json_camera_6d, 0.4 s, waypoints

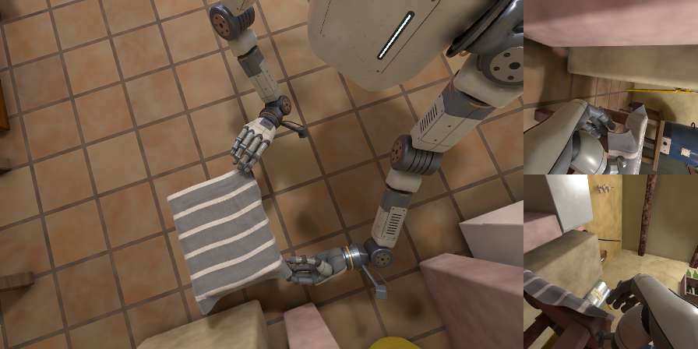R -40 -19 690, -54 84 1, 4 4 -100, 42, tips 15 19 125, 21 75 125, 4 76 126, -13 76 121, -28 77 109. L 74 231 679, -92 -26 -28, 38 -74 -55, 42, tips 15 -19 124, 21 -75 126, 4 -75 125, -12 -76 122, -27 -78 109. Camera 977, -1 -16 -99
{"right": {"position": [-0.040, -0.019, 0.690], "rotation": [0.842, 0.536, 0.056, 0.043, 0.037, -0.998], "gripper": 0.042, "thumb": [0.015, 0.019, 0.125], "index": [0.021, 0.075, 0.125], "middle": [0.004, 0.076, 0.126], "ring": [-0.013, 0.076, 0.121], "little": [-0.028, 0.077, 0.109]}, "left": {"position": [0.074, 0.231, 0.679], "rotation": [0.061, 0.617, -0.785, 0.381, -0.741, -0.553], "gripper": 0.042, "thumb": [0.015, -0.019, 0.124], "index": [0.021, -0.075, 0.126], "middle": [0.004, -0.075, 0.125], "ring": [-0.012, -0.076, 0.122], "little": [-0.027, -0.078, 0.109]}}

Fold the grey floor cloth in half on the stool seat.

{"right": {"position": [-0.042, -0.016, 0.688], "rotation": [0.842, 0.537, 0.055, 0.041, 0.038, -0.998], "gripper": 0.042, "thumb": [0.015, 0.018, 0.125], "index": [0.021, 0.076, 0.126], "middle": [0.004, 0.075, 0.126], "ring": [-0.013, 0.076, 0.121], "little": [-0.028, 0.078, 0.109]}, "left": {"position": [0.070, 0.228, 0.678], "rotation": [0.060, 0.618, -0.784, 0.379, -0.741, -0.555], "gripper": 0.042, "thumb": [0.015, -0.018, 0.124], "index": [0.021, -0.075, 0.126], "middle": [0.004, -0.075, 0.125], "ring": [-0.012, -0.076, 0.122], "little": [-0.027, -0.078, 0.109]}}
